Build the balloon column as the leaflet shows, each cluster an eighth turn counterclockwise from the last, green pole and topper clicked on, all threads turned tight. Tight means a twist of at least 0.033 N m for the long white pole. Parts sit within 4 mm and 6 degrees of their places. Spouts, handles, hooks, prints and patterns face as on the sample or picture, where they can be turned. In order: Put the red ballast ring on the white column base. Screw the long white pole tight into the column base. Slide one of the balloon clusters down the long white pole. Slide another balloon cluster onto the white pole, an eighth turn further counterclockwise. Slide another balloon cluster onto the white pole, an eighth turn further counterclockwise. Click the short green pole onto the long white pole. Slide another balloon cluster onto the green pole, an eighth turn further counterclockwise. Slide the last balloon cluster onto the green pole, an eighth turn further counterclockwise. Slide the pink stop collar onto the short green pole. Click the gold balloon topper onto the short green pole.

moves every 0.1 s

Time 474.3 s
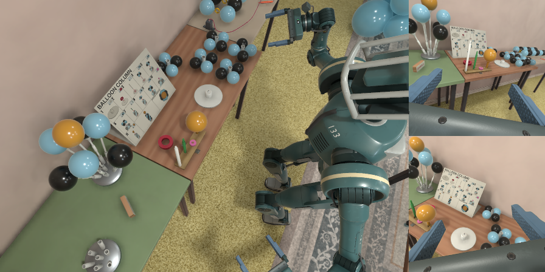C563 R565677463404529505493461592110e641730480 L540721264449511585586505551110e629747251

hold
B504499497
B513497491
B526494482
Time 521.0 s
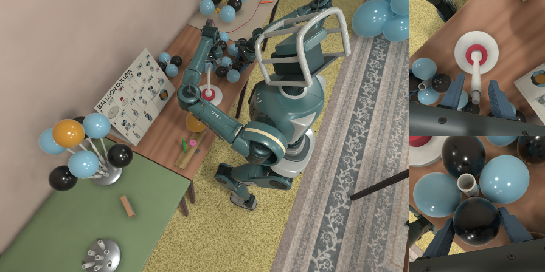C563 R547774503459590485463499593070e634686511 L505734459500600500402500479040e487688387

R485473493500487500500 L497467486501497500500
R483475492499486500500 L494478474502493499500
R482474492499485500500 L492486465504488498500
R482471493500485500500 L490491461505484497500
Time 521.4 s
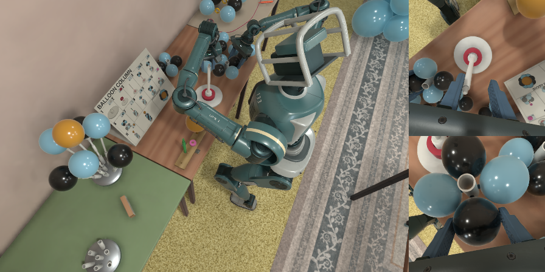C563 R540762499463590476444500583070e633694513 L503721450501600504405502470040e482684378

R484466495500486501500 L490495458506483497500
R485462496500487501500 L490497458506483497500
R487460497500488500500 L489500458505482497500
R489460498500489499500 L488502459505482497500
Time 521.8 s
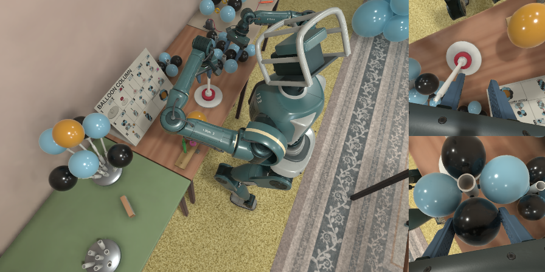C563 R534746497468589469429499571070e626711516 L499720432502599513415509448040e474686357

R491459499500490499500 L487504458505482497500
R491458499500491500500 L487505459505482497500e496508446
R491459499500491500500 L487507459505482497500e500509444
R491459498500491500500e465494506 L487509460506483497500e504511444
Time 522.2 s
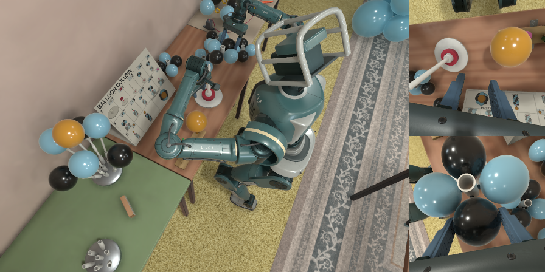C563 R531731497472589465421499562070e610718518 L494721417502598521430516431040e472690334

R489460494500491500500e467483506 L486512461506483497500e508514444
R487462488500492500500e468479505 L486514461505483497500e512515445
R483469480500493500500e468480502 L485516462505482497500e519514446
R480476474500494500500e471479501 L485517463506482497500
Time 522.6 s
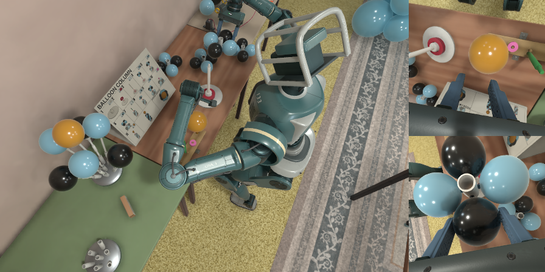C563 R525714492477589461414500550070e596711520 L488727399499595531453527416040e477696311

R479487468500495500500e473482499 L484520464506483497500
R480496465e474489497 L484521466506483498500
R481504465500499501500e477499496 L484523467505482498500
R483507468500499501500e477502495 L485524468505483497500
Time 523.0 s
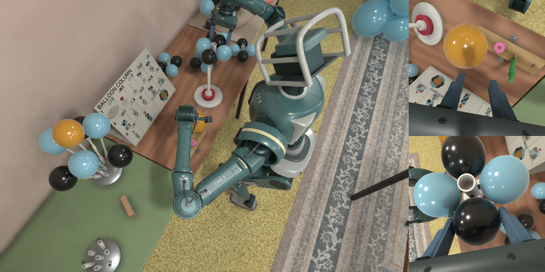C563 R517711478479589460411500546070e585706519 L481736384493592538477536410040e489701290

R487507475e483503496 L487520474504486498500
R492505483e489501497 L490515481503489499500
R496502492 L495508490502494499500
hold
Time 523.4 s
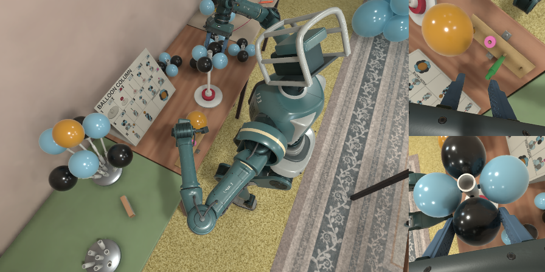C563 R513713471479589460411500545070e580706518 L477743376489590542493541409040e499701280

hold
hold
R500506501 L500499500502481492500
R500512501 L500500500504463483500
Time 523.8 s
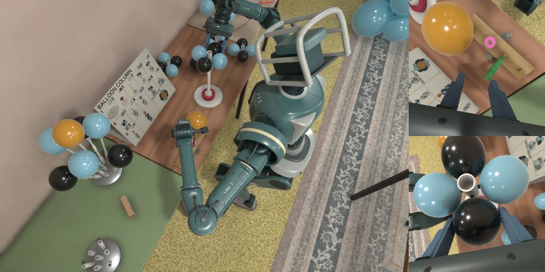C563 R512714471479589460411499546070e580707518 L477743376489590542503542409040e500701280

R500519500 L500500500505454479500
R500522500 L500500500505453478500
R500526500 L500500500505453478500
R500530500 L500500501505453479500
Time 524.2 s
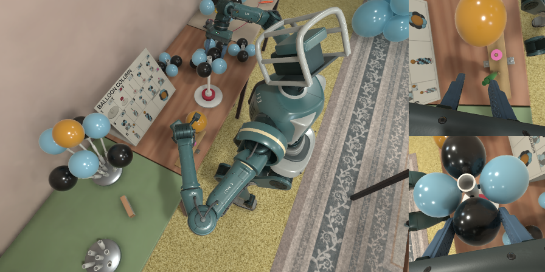C563 R512723471479589460411500546070e583711518 L477743375490590542569536438040e499702280

R500539500 L500500501505453479500
R500546501 L500500500505453479500
R501551500 L500500500505453479500
R501551500 L500500500505456480500
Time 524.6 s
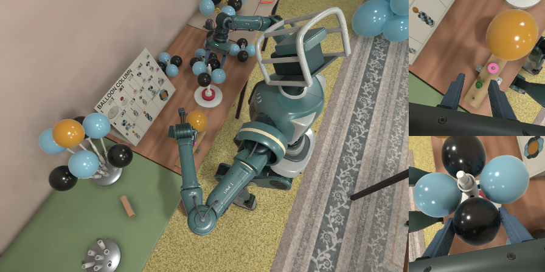C563 R512741471479589460411500546070e589718518 L477743376489590541599512499040e499702281

R500552500 L500500500503472487500
R500550500
R500544501
R500536501 L500500500500500500500
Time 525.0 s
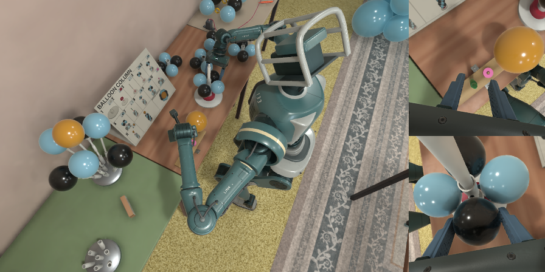C563 R512762471479589460411500546070e593725516 L477743376489591541597500524040e499702281

R500525500
R500516500
R500508500
hold
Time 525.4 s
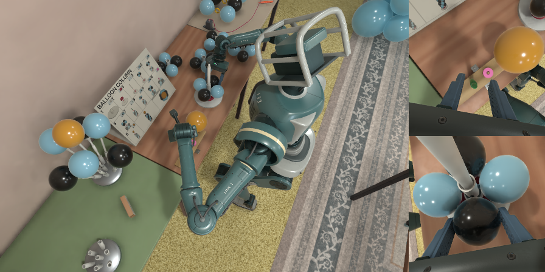C563 R512770471479589460411499546070e594727516 L477743376489591541597500524040e499702281

hold
R500500500500501499520
hold
hold
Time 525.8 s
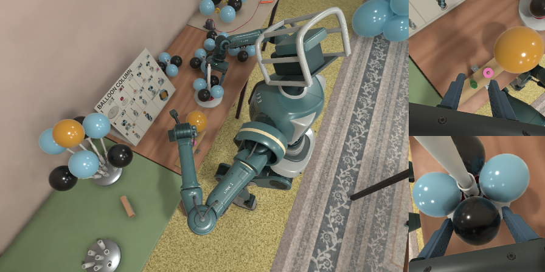C563 R512770471479589460412500547085e594727516 L477743376489591541597500524040e499702281

R501499501
R505497509
R510494519500501500500
R518492529500504500500
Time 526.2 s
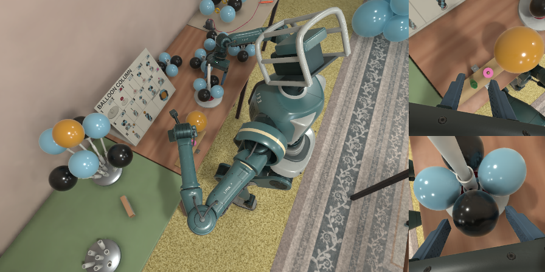C563 R514768475479590461412500547090e597726516 L477743376490591541597500524040e499702281

R524492536500509500500
R528493538500514500500
R529495537500517500500
R530496535500519500500
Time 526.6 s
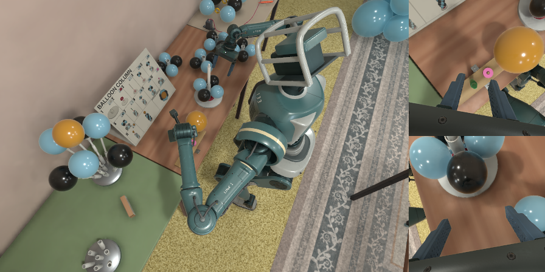C563 R525765490472590465422500562090e615716518 L477743376490591541597500524040e499702281

R530496536500519500500
R531496536500519500500
R531496536500519500500
R531497535500519499500
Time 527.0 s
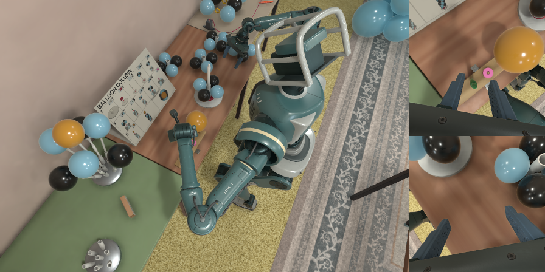C563 R536764503464589473439499579090e631701514 L477743376490591541597500524040e499702281

R531497535500519499500e528469485
R532497535500520500500
R532496536500520500500
R532497536500519500500
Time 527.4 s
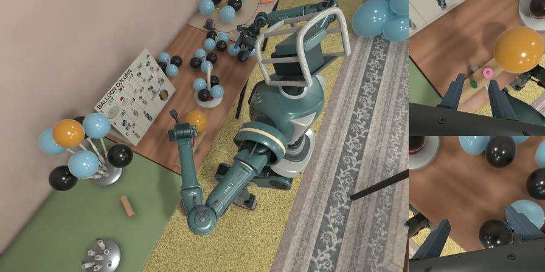C563 R550762518458589484464499593090e642688507 L477743376490591541597500524040e499702281

R532497536500519500500
R532497535500519500500
R531497534500518499500
R526498528500515499500
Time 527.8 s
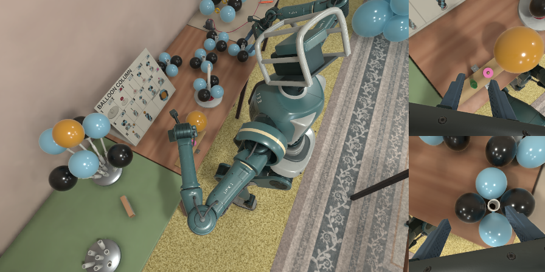C563 R565760534455589497493500600090e648680501 L477743376489591541597500524040e499702281

R520499521501512500500
R511499511
R504500504500502500500
hold
